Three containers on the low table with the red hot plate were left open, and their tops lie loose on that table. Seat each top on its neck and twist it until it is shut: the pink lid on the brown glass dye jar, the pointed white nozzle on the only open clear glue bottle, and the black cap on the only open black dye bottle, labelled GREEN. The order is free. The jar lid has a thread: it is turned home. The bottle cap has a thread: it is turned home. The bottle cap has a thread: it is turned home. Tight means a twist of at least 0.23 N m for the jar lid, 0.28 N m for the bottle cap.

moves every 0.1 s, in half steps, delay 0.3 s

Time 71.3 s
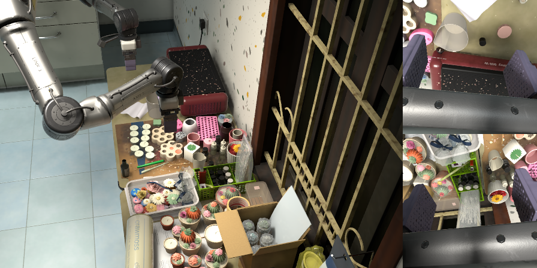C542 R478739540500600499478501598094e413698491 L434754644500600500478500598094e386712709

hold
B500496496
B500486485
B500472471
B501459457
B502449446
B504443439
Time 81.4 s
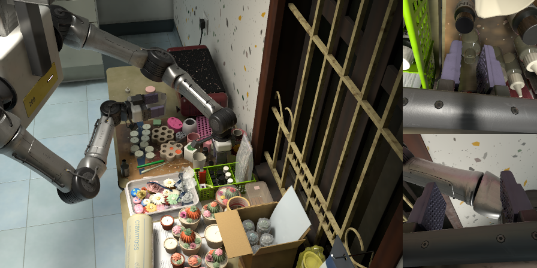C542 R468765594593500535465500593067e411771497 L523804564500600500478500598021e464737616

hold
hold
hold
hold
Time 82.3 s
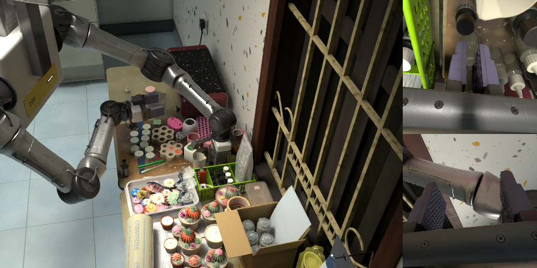C542 R468765594593500535465500593067e412771497 L523803563500600500478500598011e464736616

L488402509500506500500
L461410531500520500500
L430432556501534502500e485472597
L410450572501544502500e472470613
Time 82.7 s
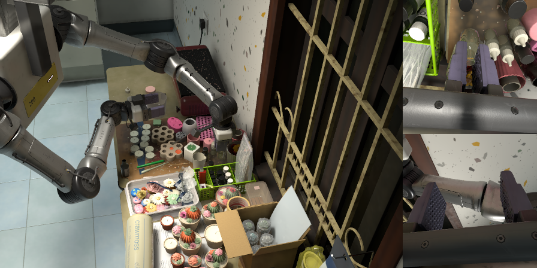C542 R468765594593500536464500593067e412771497 L523788564500600500479500598011e466730622

L404460573501546502500e463476609
L404462573501548502500e457480601
L405462571501548502500e450478598
L405462569501546502500e448472591
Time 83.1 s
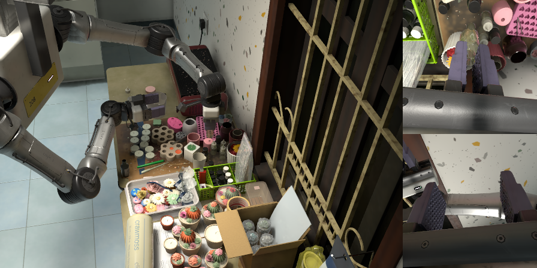C542 R468765594593500536464500593067e412771497 L510771574501600500501500600011e463723641

L401464564501544502500e446470583
L393470543501536502500e452474567
R498500501500500500482 L389480517501526502500
R499500498 L407492494501514502500
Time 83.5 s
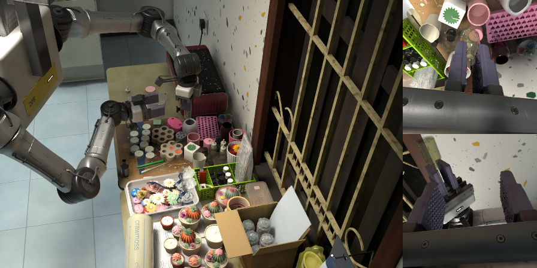C542 R468765594593500536464500593067e412771497 L490763589501600500535500594011e453718662

R501500496500500500460 L433498483
R501500498500500500460 L467500486
R502500499500500500460 L490502494
R501500502500500500460
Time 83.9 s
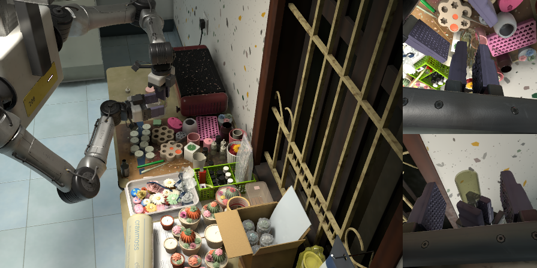C542 R468765594593500536464500593067e412771497 L470758595501600500553499585011e445714673

hold
hold
hold
hold
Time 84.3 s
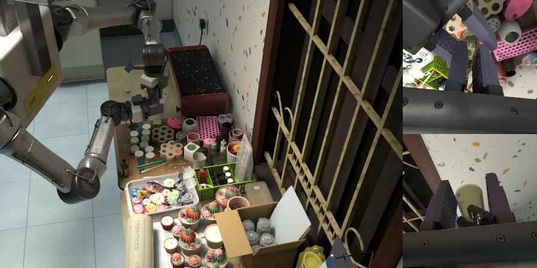C542 R468765594593500536464500593033e411771497 L463758593500600500553500585011e445715672

hold
hold
L500500500500500500522
hold
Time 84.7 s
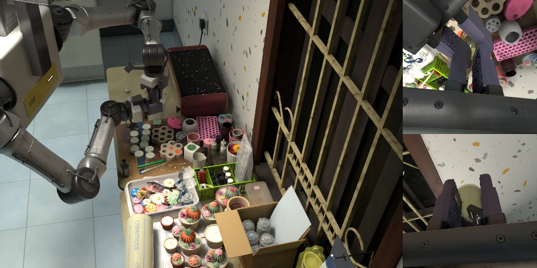C542 R468765594593500536464500593026e411771497 L463758593500600500553500585011e445715672

hold
hold
hold
hold
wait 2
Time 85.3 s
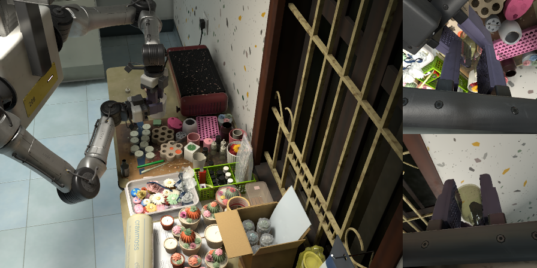C542 R468765594593500536464500593026e411771497 L463758592500600500553500585027e445715672

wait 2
L501474502
L496454509
L481458546500498500500
L465480584500494500503
L462508605500480500500
